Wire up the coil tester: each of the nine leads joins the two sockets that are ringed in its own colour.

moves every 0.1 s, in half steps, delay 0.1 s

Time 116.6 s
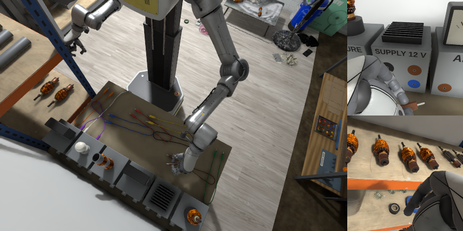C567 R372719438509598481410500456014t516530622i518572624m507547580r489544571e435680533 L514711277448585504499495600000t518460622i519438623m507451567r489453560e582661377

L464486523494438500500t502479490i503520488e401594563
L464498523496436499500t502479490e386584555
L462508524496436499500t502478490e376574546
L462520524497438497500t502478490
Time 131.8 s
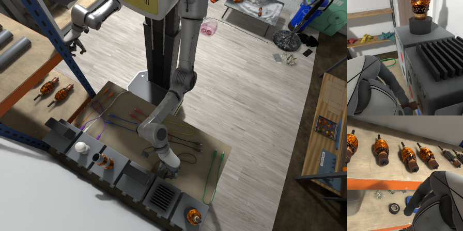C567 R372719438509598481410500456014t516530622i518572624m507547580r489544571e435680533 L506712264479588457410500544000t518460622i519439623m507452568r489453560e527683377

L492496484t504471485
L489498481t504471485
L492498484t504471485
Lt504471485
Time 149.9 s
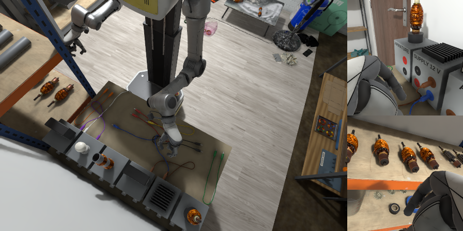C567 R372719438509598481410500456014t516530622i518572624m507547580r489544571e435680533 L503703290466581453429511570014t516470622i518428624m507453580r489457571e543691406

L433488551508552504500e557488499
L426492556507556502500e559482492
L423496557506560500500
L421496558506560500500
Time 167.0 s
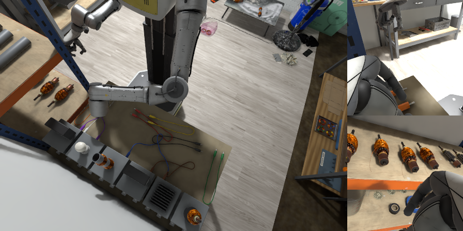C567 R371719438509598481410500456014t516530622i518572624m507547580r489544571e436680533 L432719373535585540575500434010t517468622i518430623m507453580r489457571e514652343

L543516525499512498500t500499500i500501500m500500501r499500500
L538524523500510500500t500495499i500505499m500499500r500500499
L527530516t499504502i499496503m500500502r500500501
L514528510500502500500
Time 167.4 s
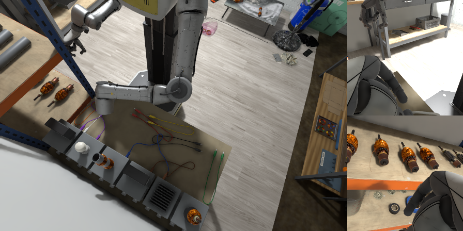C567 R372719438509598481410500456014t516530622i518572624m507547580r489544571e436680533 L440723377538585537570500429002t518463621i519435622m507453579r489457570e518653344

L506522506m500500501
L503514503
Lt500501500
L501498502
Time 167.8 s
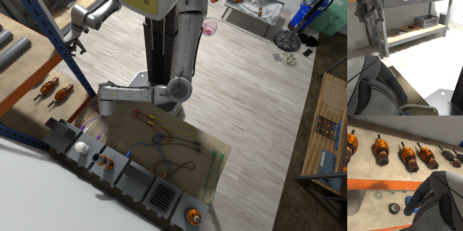C567 R371719438509598481410500456014t516530622i518572624m507547580r489544571e435680533 L441728378538585537570500428006t517465623i518432624m507453580r489457571e518656345

hold
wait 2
Lt500496500i500504500
Lt501494500i501506500
hold
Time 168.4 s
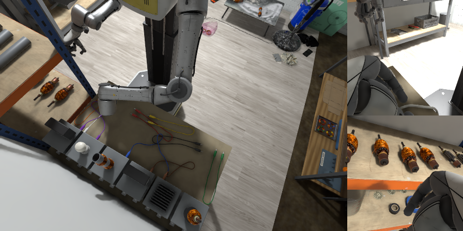C567 R371719438509598481410500456014t516530622i518572624m507547580r489544571e436680533 L441727378538585537570500428006t517466623i518433624m507453580r489457571e518656346

Lt501494500i501506500
Lt501494500i500506500
Lt501494500i500506500
Lt501494500i501506499
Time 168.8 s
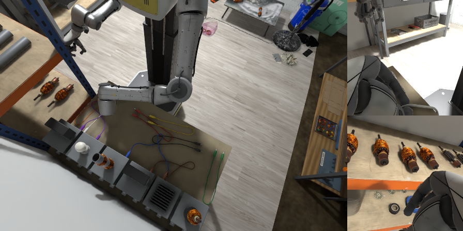C567 R371719438509598481410500456014t516530622i518572624m507547580r489544571e436680533 L441727378538585537570500428000t518458623i519440625m507453580r489457571e518656345

Lt501493499i501507498
Lt501493497i501507496
Lt502484493i503516491m500500497r500500498
Lt503476488i505523485r500500497
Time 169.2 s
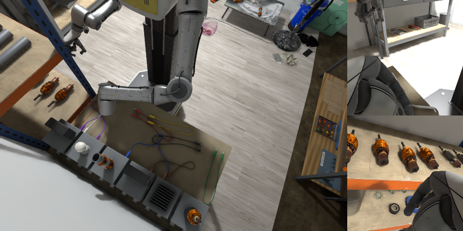C567 R371719438509598481410500456014t516530622i518572624m507547580r489544571e436680533 L441727378538585537570500428000t518457624i519441626m507453580r489457571e518656346

Lt503474486i505524483m500500496r500500497
Lt503477488m500500497r500500497
Lt503477489i505522485m500500497r500500497
Lt503477489m500500497r500500497
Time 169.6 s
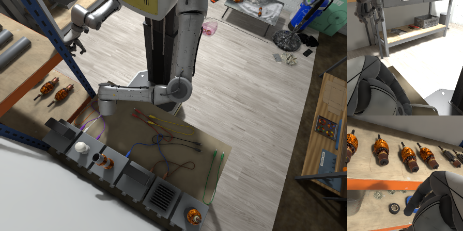C567 R371719438509598481410500456014t516530622i518572624m507547580r489544571e436680533 L441727378538585537570500428000t519454622i520444624m507453576r489457568e518656346

Lt503477489m500500497r500499497
Lt503477489m500500497r500499497
Lt503477489m500500497r500499497
Lt503477489m500500497r500499497
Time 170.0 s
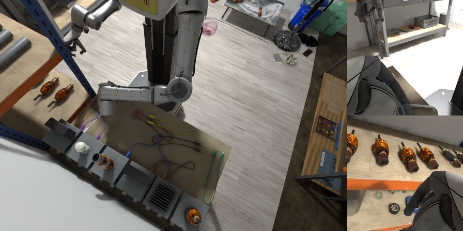C567 R371719438509598481410500456014t516530622i518572624m507547580r489544571e436680533 L441727378538585537570500428000t519455622i520444624m507453573r489456564e518656346

Lt503477489m500500497
Lt503477489m500499498r500499498
Lt503477489m500499498r500499499
Lt503477489m500499499
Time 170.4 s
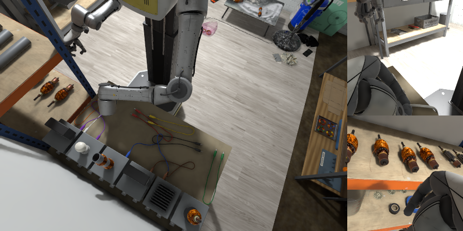C567 R371719438509598481410500456014t516530622i518572624m507547580r489544571e436680533 L441727378538585537570500428000t519455622i520444624m507453569r489455561e518656345

Lt503477489m500499499r500499500
Lt503477489
Lt503477489
L500492500t503477489
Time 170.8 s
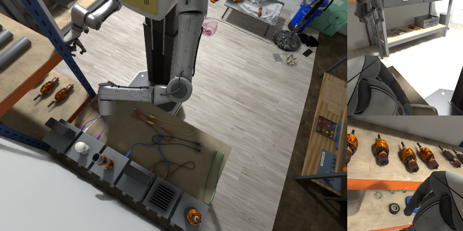C567 R371719438509598481410500456014t516530622i518572624m507547580r489544571e436680533 L441727378538585537570500428000t519455622i520444624m507451568r489453560e518656345

L500478494500496500500t503477489
L499464490498494501500t503477489e511478483
L499454485499492503500t503477489
L497448486499492503500t503477489
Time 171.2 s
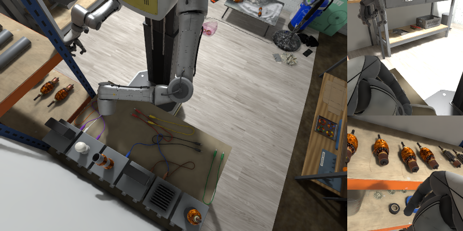C567 R371719438509598481410500456014t516530622i518572624m507547580r489544571e436680533 L441724376537585537571499430000t519455622i520444624m507451568r489453560e520654344

L498446484500490500500t503477489
L497446484500490500500t503477489
L498448482499490503500t503477489
L498448482499490503500t503477489
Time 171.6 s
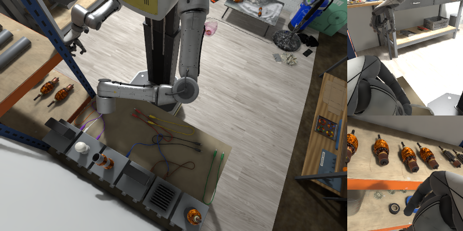C567 R372719438509598481410500456014t516530622i518572624m507547580r489544571e436680533 L440713373534586539576500435000t519455622i520444624m507451568r489453560e524649340

L498448477498490501500t503477489
L496450476500488500500t503477489
L496452472500488500500t503477489
L498456469499488503500t503477489
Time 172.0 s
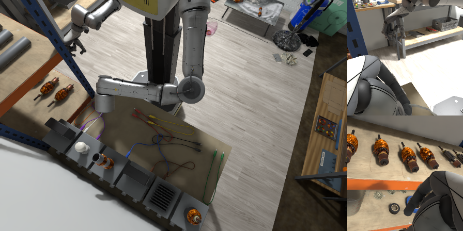C567 R372719438509598481410500456014t516530622i518572624m507547580r489544571e436680533 L439703368530587540580500440000t519455622i520444624m507451568r489453560e527644337

L499458466498488501500t503477489
L498458465498486501500t503477489e512472487
L497460463498486501500t503477489e512470487
L497462461498486501500t503477489
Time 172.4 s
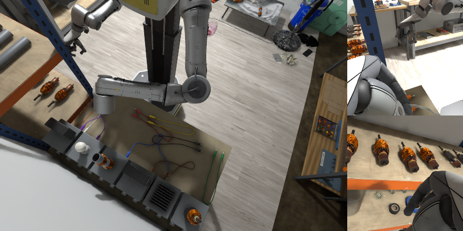C567 R372719438509598481410500456014t516530622i518572624m507547580r489544571e436680533 L438694362526587542585500448000t519455622i520444624m507451568r489453560e531639335

L496464459500486500500t503477489
L496464459500486500500t503477489
L497464461499486503500t503477489
L497464461498486501500t503477489
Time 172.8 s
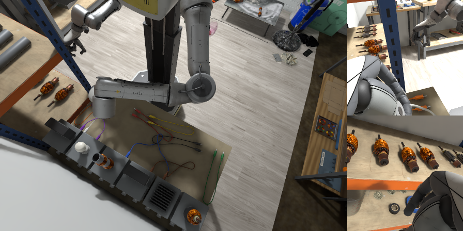C567 R372719438509598481410500456014t516530622i518572624m507547580r489544571e436680533 L437687353521587544590500457000t519455622i520444624m507451568r489453560e533634333

L499464460498486501500t503477489
L498466465498488501500t503477489
L498472471498490501500t503477489
L498482482498494501500t503477489
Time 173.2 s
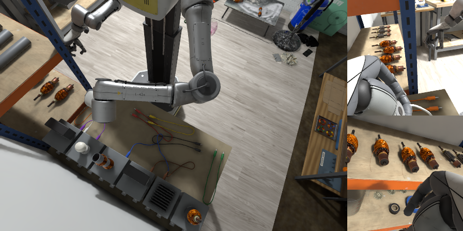C567 R372719438509598481410500456014t516530622i518572624m507547580r489544571e436680533 L436680345516588545594500466000t519455622i520444624m507451568r489453560e535630332

L500490494500496500500t503477489
Lt503477489
Lt503477489
Lt503477489
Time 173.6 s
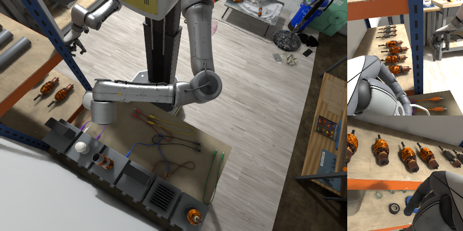C567 R372719438509598481410500456014t516530622i518572624m507547580r489544571e436680533 L435678342515588545595500469000t519455622i520444624m507451568r489453560e535628331

Lt503477489
Lt503477489
L499500503t503477489
Lt503477489
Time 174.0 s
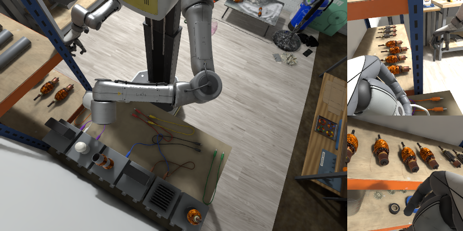C567 R372719438509598481410500456014t516530622i518572624m507547580r489544571e436680533 L435678342515588545595500469000t519455622i520444624m507451568r489453560e536628331

Lt503477489
L501498504t503477489
Lt503477489
L500498500t503477489
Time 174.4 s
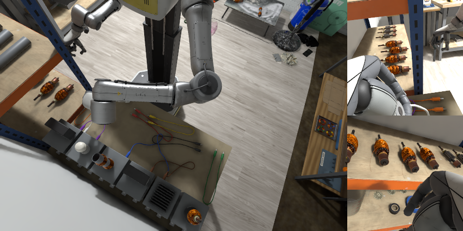C567 R372719438509598481410500456014t516530622i518572624m507547580r489544571e436680533 L435678342515588545595500469000t519455622i520444624m507451568r489453560e535629331

L492492490500496500500t503477489
L484486480500492500500t503477489
L479480469498486501500t503477489
L478480461498482501500t503477489
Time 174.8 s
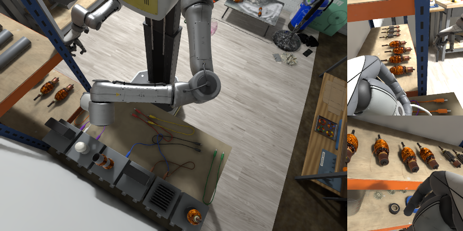C567 R372719438509598481410500456014t516530622i518572624m507547580r489544571e436680533 L433676339513588546596500472000t519455622i520444624m507451568r489453560e534628331

L487486458498480501500t503477489
L499498460500480500500t503477489
L517514464500480500500t503477489e524498502
L531526468500480500500t503477489
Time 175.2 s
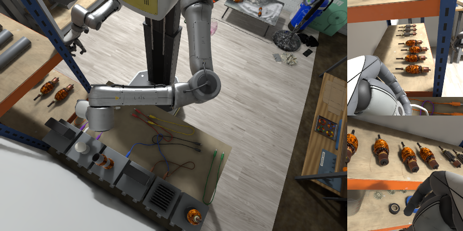C567 R371719438509598481410500456014t516530622i518572624m507547580r489544571e436680533 L431675331507588547599500486000t519455622i520444624m507451568r489453560e534627330

L541532473500482500500t503477489
L544536476500484500500t503477489
L545538478500484500500t503477489
L546538480500484500500t503477489
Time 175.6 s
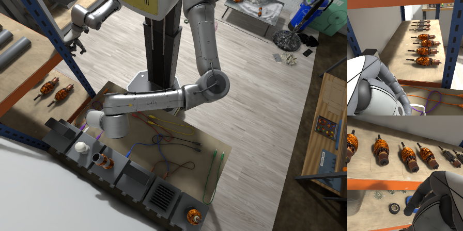C567 R372719438509598481410500456014t516530622i518572624m507547580r489544571e436680533 L439682325501588547600500499000t519455622i520444624m507451568r489453560e542628332

L542538481500484500500t503477489
L541542483500486500500t503477489
L537544485500486500500t503477489
L535546485500486500500t503477489
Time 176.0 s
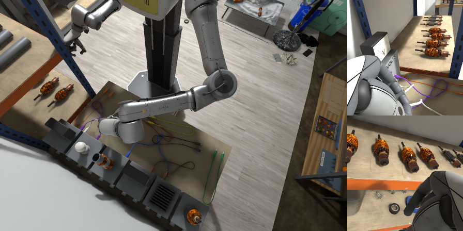C567 R372719438509598481410500456014t516530622i518572624m507547580r489544571e436680533 L447691321496588548600500509000t519455622i520444624m507451568r489453560e550631335

L530546489500486500500t503477489
L529548492501486502500t503477489e520516514
L528548494500486500500t503477489
L527548493500486500500t503477489
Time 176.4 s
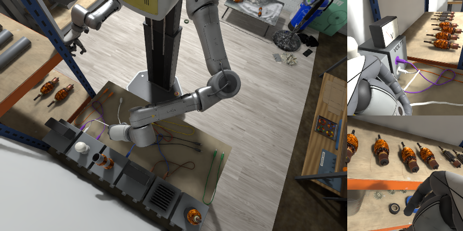C567 R372719438509598481410500456014t516530622i518572624m507547580r489544571e436680533 L453701318490587548598500519000t519455622i520444624m507451568r489453560e556635339

L527550493502486499500t503477489
L525548493500486500500t503477489
L526548495500486500500t503477489
L526546495500488500500t503477489
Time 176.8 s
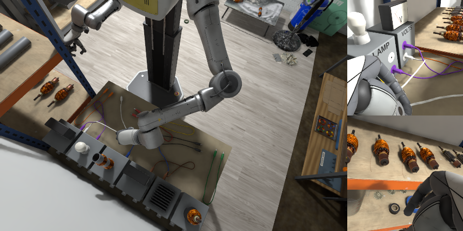C567 R372719438509598481410500456014t516530622i518572624m507547580r489544571e436680533 L458711316486587547596500529000t519455622i520444624m507451568r489453560e559639342

L521540495500490500500t503477489
L516530497500492500500t503477489
L508516499t503477489
L503504501t503477489
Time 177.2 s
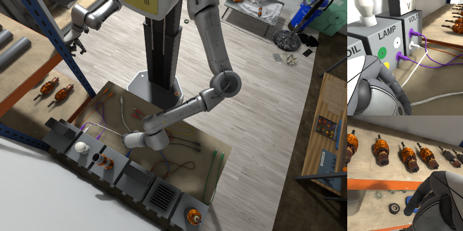C567 R372719438509598481410500456014t516530622i518572624m507547580r489544571e436680533 L462719315483587547594500535000t519455622i520444624m507451568r489453560e561643345

Lt503477489
Lt503477489
Lt503477489
Lt503477489
L501496502t503477489
Lt503477489
Lt503477489
